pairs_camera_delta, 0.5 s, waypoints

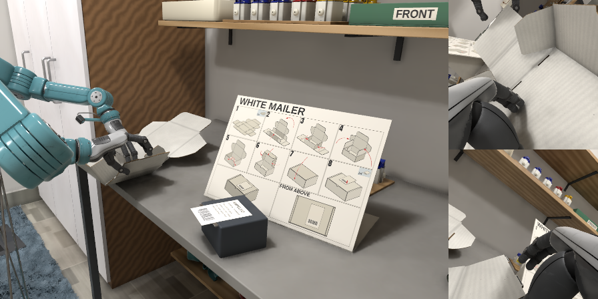R -236 28 989, 50 54 67, 70 -71 4, 62, tips 15 8 124, 21 84 126, 4 84 126. L -342 38 1239, 4 93 36, -74 -22 64, 95, tips 15 8 124, 21 -102 125, 4 -102 125. Base. Camera 1269, 2 -94 -33

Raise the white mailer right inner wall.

R: position x=-40 y=-73 z=+56 rotation rx=-5.5 ry=-2.8 rz=+4.2 grip=-3 thumb thumb_x=+1 thumb_y=+4 thumb_z=+1 index index_x=+0 index_y=+0 index_z=+0 | L: position x=-4 y=+9 z=+2 rotation rx=+0.2 ry=+0.0 rz=+1.2 grip=-15 thumb thumb_x=+2 thumb_y=-4 thumb_z=+1 index index_x=+0 index_y=+1 index_z=+0 middle middle_x=+1 middle_y=+3 middle_z=+1 | base forward=+0 left=+0 turn_left=+0.0
